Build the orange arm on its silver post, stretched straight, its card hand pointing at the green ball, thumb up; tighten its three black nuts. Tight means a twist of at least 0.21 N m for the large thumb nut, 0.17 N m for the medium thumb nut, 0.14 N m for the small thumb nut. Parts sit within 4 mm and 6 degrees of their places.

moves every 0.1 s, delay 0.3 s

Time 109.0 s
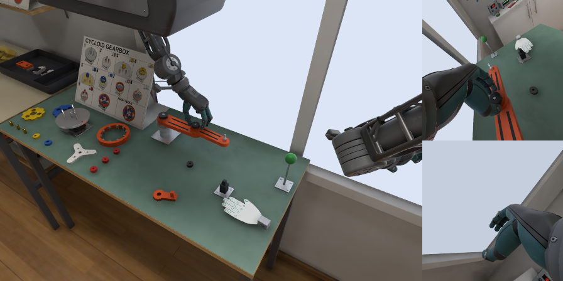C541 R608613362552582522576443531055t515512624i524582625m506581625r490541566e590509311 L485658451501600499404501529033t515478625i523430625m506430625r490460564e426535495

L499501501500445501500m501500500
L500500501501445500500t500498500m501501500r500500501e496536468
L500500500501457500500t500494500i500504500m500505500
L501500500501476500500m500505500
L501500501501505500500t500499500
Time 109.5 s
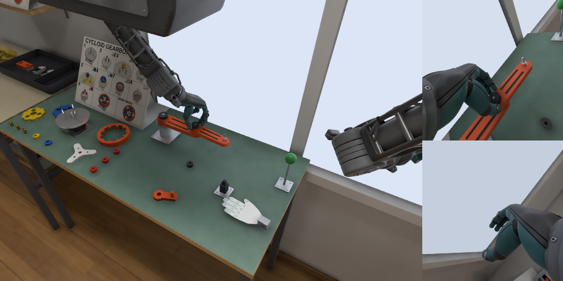C541 R608613362552582522576443531055t515512624i524582625m506581625r490541566e590509311 L484658452500600499424499435033t515477625i524429625m506430625r490460565e409552483

L501500500501533500500t501497499i500499500m500501499e498481519
L500500501500550499500t501490498i500502500m500503499r500500499
L499500500500555500500t501483496i499505499m500506498r500500497
L499500499500556500500t500482495i499507498m500507497
L501500499499556500500t499484495m500508497r500500497
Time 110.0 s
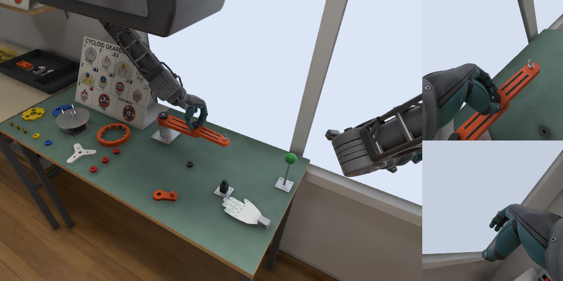C541 R608613362552582522576443531055t515512624i524582625m506581625r490541566e590509311 L484658452500600500424500436027t516475625i524432625m506434625r490460566e409556480

L501500499499557500500t499483495i499507498m500510497r500500497
L501499499499557500500
L501499499499556500500r500500497
L501500499499556500500e540488503
L501500499499556501500t499483495m500508497r500499497
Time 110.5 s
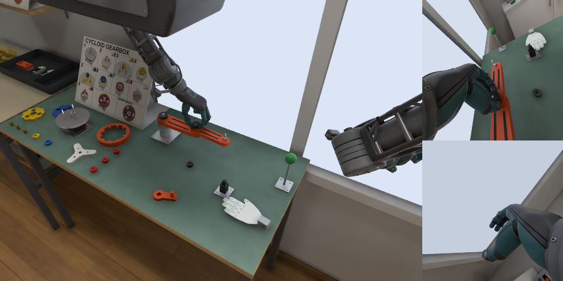C541 R608613362552582522576443531055t515512624i524582625m506581625r490541566e590509311 L484658451500600501405500530023t516472624i523434625m506434625r490460561e414541492

L501499498499556501500t498484495i500505499e532502493
L502499498499557500500t498485496r500499498e523514488
L501500498500556500500t498486496i500504499m500507497r500499499e519520484
L502500499500544501500t499494499i499502500m500503499e519515485
L502499499500524501500t500501500i499500500m499500500r500500501
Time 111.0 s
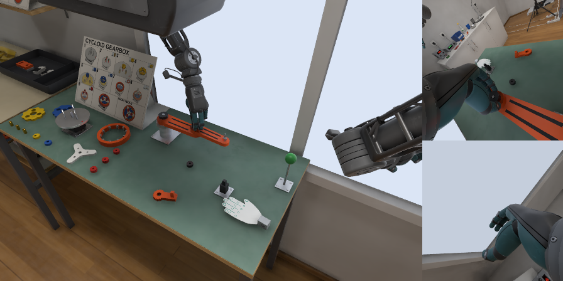C541 R608613362552582522576443531055t515512624i524582625m506581625r490541566e590509311 L484658451501600500464500593023t516472624i523434625m506434625r490459558e433536493

L501499499500495501500t500503500i499498500m500498500r500501501
L500500499500467500500t499504500i500496500m500496500
L499501499500451500500
L499500500500445500500i500498500
L501500500500445500500i500501500m500499500r500500502
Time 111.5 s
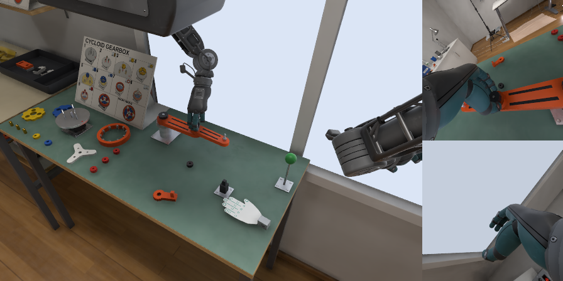C541 R608613362552582522576443531055t515512624i524582625m506581625r490541566e590509311 L484658451500600500512500599028t517475625i523432625m506433625r490459558e438542489

L500500500500446499500i500501500r500500505
L501499499500446499500t499500500r500501506e504484508
L501499500500445499500i500499500r500500505
L500500502500445500500r500500503e480513494
L499501499500445500500e452534482
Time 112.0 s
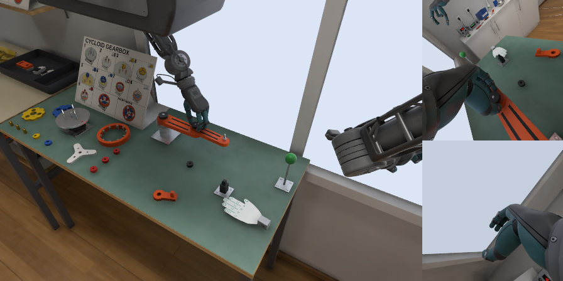C541 R608613362552582522576443531055t515512624i524582625m506581625r490541566e590509311 L484658451500600500425500566032t516477625i523430625m506429625r490460561e422539493

L497501499500444501500e450541472
L499501500501444501500
L500500501501445500500e486536469
L501500500501445499500
L501500499501456499500e504527474
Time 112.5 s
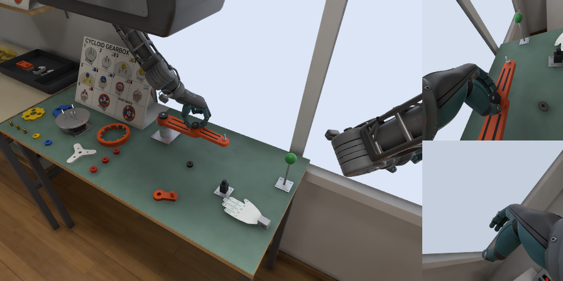C541 R608613362552582522576443531055t515512624i524582625m506581625r490541566e590509311 L484658452500600499404499472033t515477625i523429625m506429625r490460565e410546488

L500500499501477500500
Lr500500501
hold
hold
L501500499500500500500t500498500i500501500m500502500
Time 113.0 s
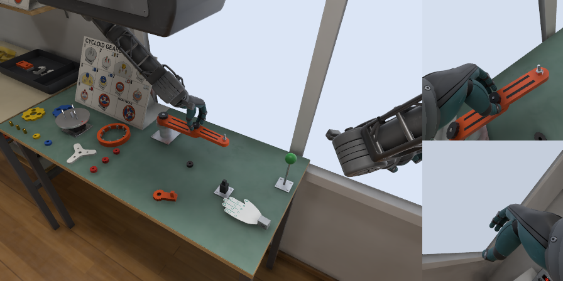C541 R608613362552582522576443531055t515512624i524582625m506581625r490541566e590509311 L484658452500600500445500417033t515477625i523429625m506429625r490460565e408560476

L500500499500498500500t500494500i500504500m500505500
L500500499500500500500m500505500
L500500499500519500500t500499500i500504500
L501500500500541500500t501495499i500501500m500501499e495476524
L500500501500553500500t501489497i500503499m500504498r500500498
L500500500499556500500t500482495i499505498m500506497r500500497e506466529
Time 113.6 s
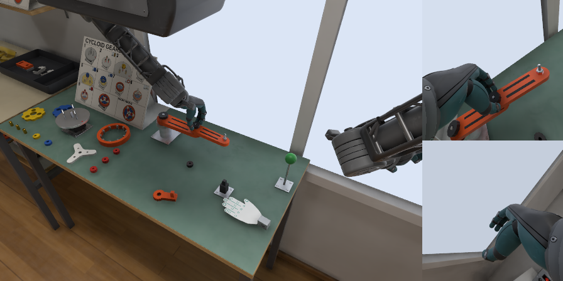C541 R608613362552582522576443531055t515512624i524582625m506581625r490541566e590509311 L484658452500600500446500416028t515475625i523431625m506432626r490460566e408561475

L499500500499556500500i499506498m500507497
L500500501499556500500t499483495i499507498m500509497r500500497
L501500500499556500500r500500497
L501499500499556500500
L501499500499556500500r500500497
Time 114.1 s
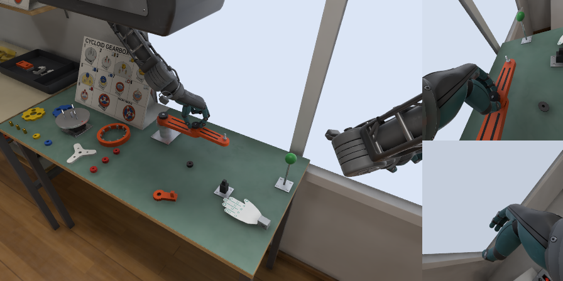C541 R608613362552582522576443531055t515512624i524582625m506581625r490541566e590509311 L484658451500600501401500489024t516472624i523434625m506433625r490460563e409546488

L501499500500556500500
L502499500500555500500t499483495r500499497e540494497
L502499499499556500500e529507491
L502500498499556501500e522516486
L502500499500552501500t499487497i500504499m500506498e519519483
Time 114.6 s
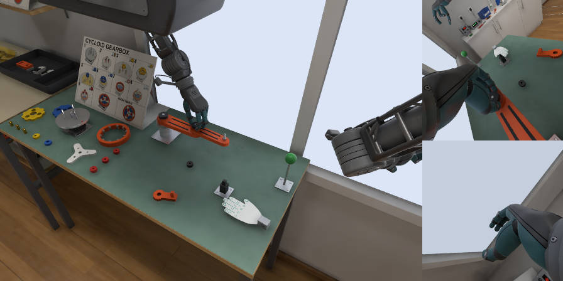C541 R608613362552582522576443531055t515512624i524582625m506581625r490541566e590509311 L484658451501600501437500578023t516472624i523434625m506434625r490460559e429535494

L502499499501535501500t499496499i500502500m500502499e512515487
L502499499t500501500i500499500m500499500r500500501e500510494
L502500499500484500500t500503500i500497500m500497500e479507502
L501500499500459500500t499503500i500497500m500497500
L500500500500446500500
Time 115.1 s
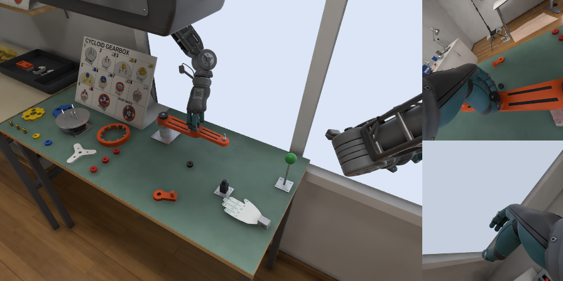C541 R608613362552582522576443531055t515512624i524582625m506581625r490541566e590509311 L484658451500600500521500598024t517473625i524434625m506433625r490459557e439541488

L500500500500444500500i499500500
L500500500500448499500
L500500500500451499500t500501500r500501502
L501499499499452499500t499501500i500499500r500501505e519479510
L502499500500451499500i501499500r500501506e524484506
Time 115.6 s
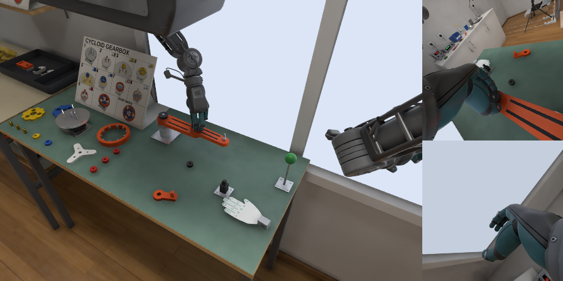C541 R608613362552582522576443531055t515512624i524582625m506581625r490541566e590509311 L484658451499600500457499590031t516476625i524431625m506430625r490459558e423542491

L500500502501449500500e499504498
L498501501501447500500e468525489
L498501499500446500500e449540477
L499501500500445501500
L499501501500444501500r500500501
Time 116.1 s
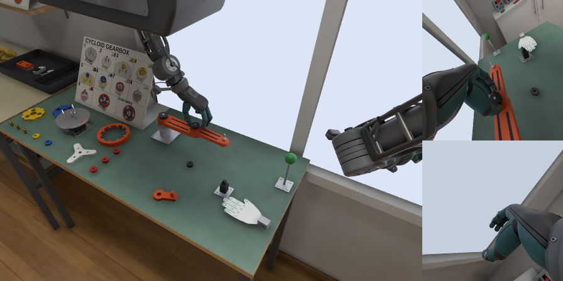C541 R608613362552582522576443531055t515512624i524582625m506581625r490541566e590509311 L485658451501600500405501532033t515478625i523430625m506430625r490460563e425536494

L501500501501444500500i500499500m500499500
L500500500501454500500t500494500i500504501m500505500r500500501e500531472
L500500500501473500500r500500501
L501500502501499500500
L500501500501528500500t501496499i499500499m500500499e498484515
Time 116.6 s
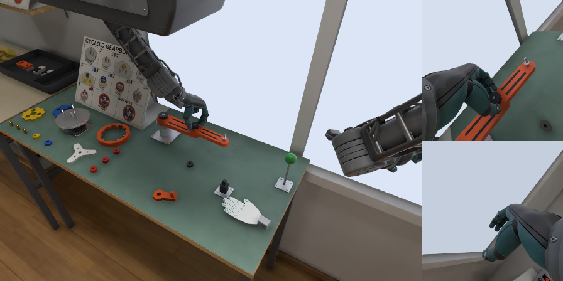C541 R608613362552582522576443531055t515512624i524582625m506581625r490541566e590509311 L484658452500600499428499431033t515478625i524430625m506430625r490460565e409555481

L501501501501547499500t501490497i499503498m500503498r500500498
L500500501500555499500t500486496i499504498m500504498r500500497
L499500500499556500500t499485496i499506499m500506498e498471523
L500500500499556500500i499507499m499507498r500500497e504475519
L501500499500556500500t499485496i499508498m499508497r500500497
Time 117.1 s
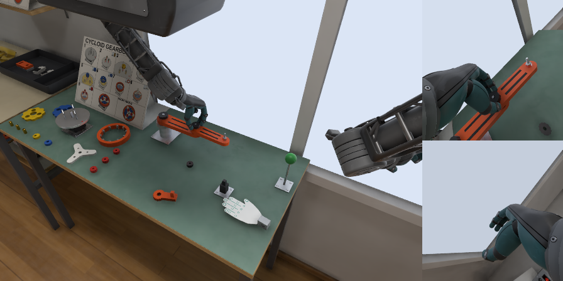C541 R608613362552582522576443531055t515512624i524582625m506581625r490541566e590509311 L484659452500600501420500440026t516473625i523433625m506433625r490460566e409554482

L500499499500557500500
L501499500499557500500r500500497
L501500500499556500500
L501500500499556500500t499484495r500499497e545489500
L501499499499557500500e537499494
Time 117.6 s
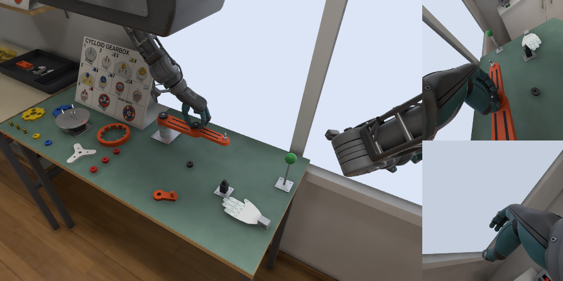C541 R608613362552582522576443531055t515512624i524582625m506581625r490541566e590509311 L484659451500600501406500535024t516472624i523434625m506433625r490460561e416540493

L502499498500557501500e527510488
L502499498500556501500r500499498e521518484
L502499499500547501500t499491498i500504499m500504499r500499499e516519484
L502499499500528501500t500499500i500501500m500501500r500500501
L502500499500502500500t500502500i500498500m500498500e492509497
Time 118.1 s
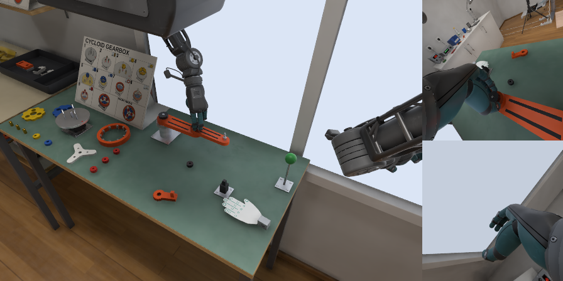C541 R608613362552582522576443531055t515512624i524582625m506581625r490541566e590509311 L484659451501600500480500598024t516473624i523434625m506434624r490459557e436537492

L502500499500473500500t499503500i500497500m500497500r500501501e469506505
L500500499500453500500
L500500500500445500500t499501500m500499500
L499500500500446500500
L499500500500450499500
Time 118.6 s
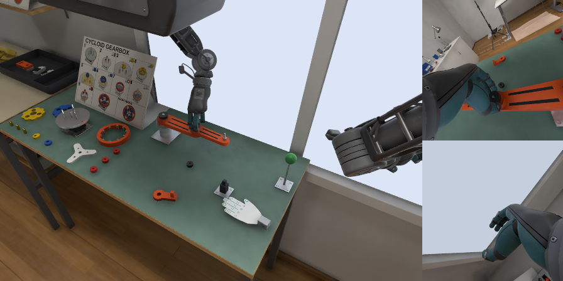C541 R608613362552582522576443531055t515512624i524582625m506581625r490541566e590509311 L484659451500600500507500600028t516475624i523432625m506432625r490459558e434543489

L501499499500452499500t500501500r500500502
L501499499499452499500i500499500m500499500r500501505e525479509
L501499501500450499500r500501506e514492503
L498501501501448500500e483514494
L498501499501447501500e458532484
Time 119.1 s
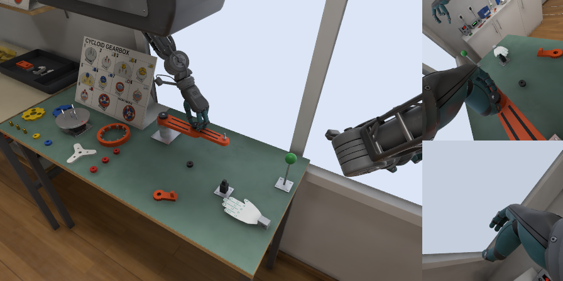C541 R607613362552582522576443531055t515512624i524582625m506581625r490541566e590509311 L484659451500600500424500565031t515476624i523431625m506431625r490459558e422538494

L499501500500445501500e450543473
L499502501500445500500r500500501
L499501501501445500500e484538468
L500500501501446500500m501500500
L500500500501462500500r500500501e503523477
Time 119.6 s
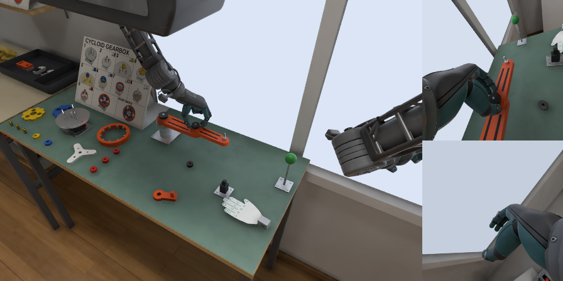C541 R608613362552582522576443531055t515512624i524582625m506581625r490541566e590509311 L485658451500600499403500476033t515478624i523430625m506430625r490460564e413546489

hold
L501500501501497500500
Lr500500501
hold
Lt500495500i500504500m500504500
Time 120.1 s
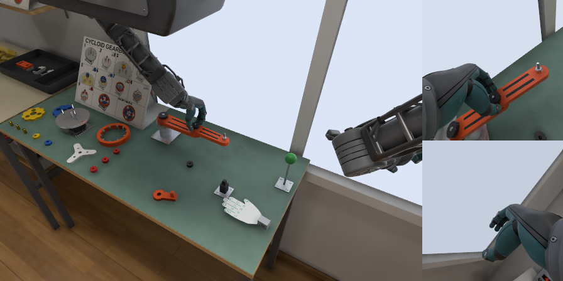C541 R608613362552582522576443531055t515512624i524582625m506581625r490541566e590509311 L484659452500600500444500417033t515477624i523430625m507430625r490460565e410559477

L501500501
L502500501500501500500t500495500i500504500m500504500
L502500501500503500500t500501500i500504500m500504500
L501500501500505500500i500504500m500499500
L501500501500510500500i500504500
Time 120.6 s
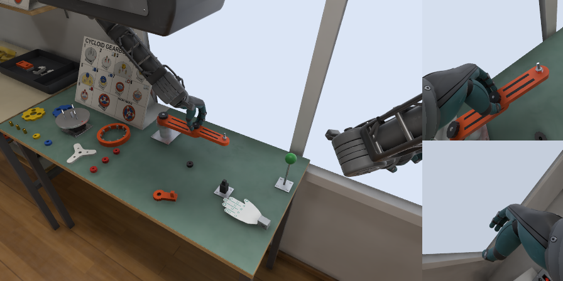C541 R608613362552582522576443531055t515512624i524582625m506581625r490541566e590509311 L484659452500600500444500417027t515475625i523433625m507432625r490460566e410559477

L501500500500515500500i500502500
L500500500500518500500t500491498m500504499r500500499
L500500500500518500500t500485496i499504498m499507498r500500497e500488512
L500500501500518500500t500479494i499507497m499510497
L500500501500518500500t500481495i499509497r500500497
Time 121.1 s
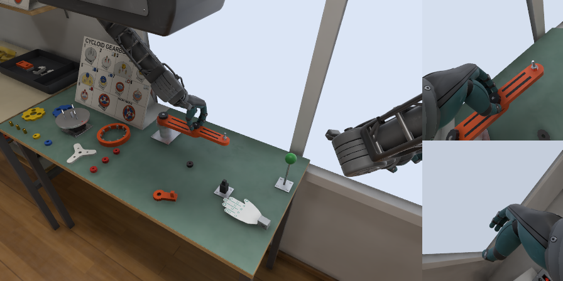C541 R608613362552582522576443531055t515512624i524582625m506581625r490541566e590509311 L485659452500600500433500426028t516477625i524436625m507432625r490460566e410557479

L500500500500518500500r500500497
L500500499500519500500t499483496m500509497
L500500500499519500500r500500497e503488510
L500499500499518500500r500500497
L500500500500518500500e496493505
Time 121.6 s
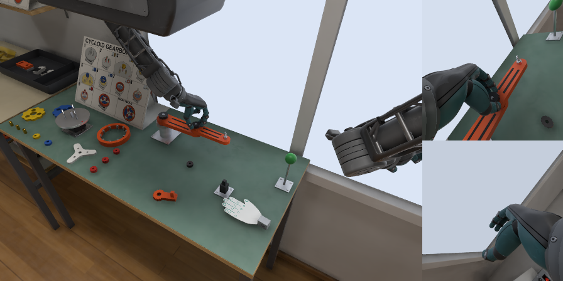C541 R608613362552582522576443531055t515512624i524582625m506581625r490541566e590509311 L485659452500600501413500451023t516473624i524437625m506434625r490460562e410552484

L500500499500518500500r500499498
L500500499499518500500
L500500500499518500500
L500500499500518500500t499483495r500499499
L500500499500518500500e504493505
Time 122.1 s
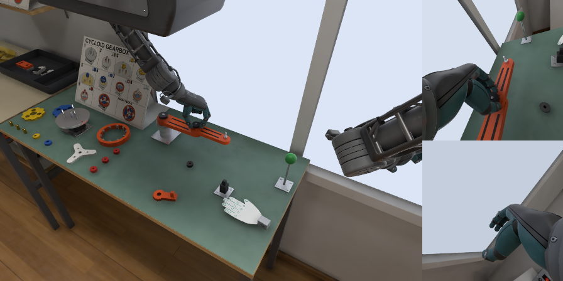C541 R608613362552582522576443531055t515512624i524582625m506581625r490541566e590509311 L485659452500600501402500480022t516473624i524437625m506435625r490460558e409547487

L501499499500518500500
L500499499500518500500r499499499
L501500500500518500500
L501500500499518500500
L501500499499519500500t496482495r500499499
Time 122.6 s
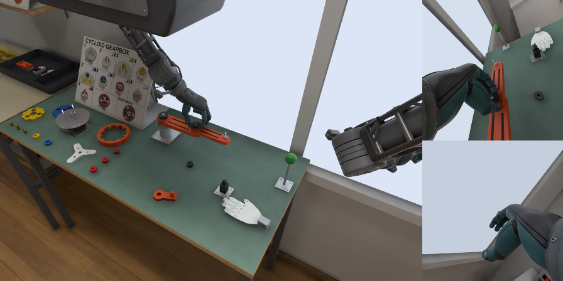C541 R608613362552582522576443531055t515512624i524582625m506581625r490541566e590509311 L485659451500600500401500516022t516473624i524438625m506435625r490458557e412543491

L501500500500518500500
L501499499500514500500
L501500499500510500500
L501500500500507500500t493482495m501506498
L501500500500506500500
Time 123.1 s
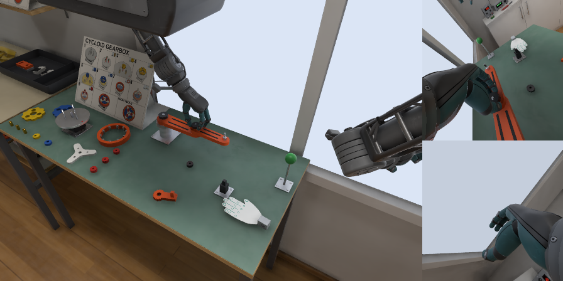C541 R608613362552582522576443531055t515512624i524582625m506581625r490541566e590509311 L485659451500600500411500546022t518474625i524437625m505436624r489457555e420539493

L500500500500500500500
Lt491482494
hold
L501500500500500500500
hold
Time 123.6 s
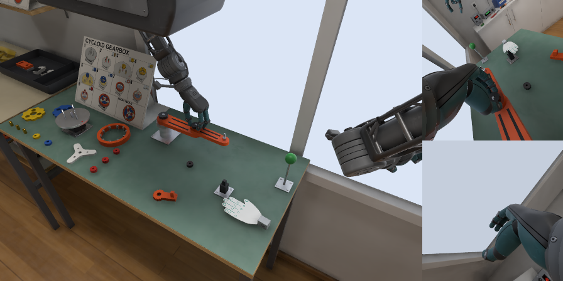C541 R608613362552582522576443531055t515512624i524582625m506581625r490541566e590509311 L485659451500600500417500555023t519474625i524437625m506436625r490457555e422537494

Lt492480494m500507497
L502500500500504500500t493476492i498510497m500509496
L503500500500508500500t493475492i498511497m500510496
L503500501500510499500t493475491
L503500500500510499500m500509496
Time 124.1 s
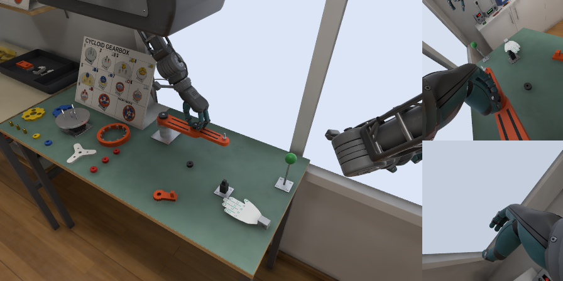C541 R608613362552582522576443531055t515512624i524582625m506581625r490541566e590509311 L484659451500600500416500554023t517474624i524437625m506436625r490457555e422537494

L503500500500508500500
hold
hold
Lt491475491i499511496
hold
